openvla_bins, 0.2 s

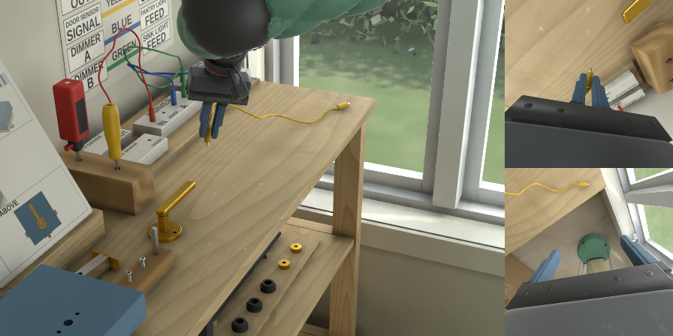R 287 -393 1669, 2 88 48, 66 -37 65, 110. L -82 -71 1588, -21 82 53, -96 -7 -26, 12. Camera 795, -2 -88 -48

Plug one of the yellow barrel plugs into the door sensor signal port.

128 128 128 128 128 128 255 100 119 141 167 108 122 0
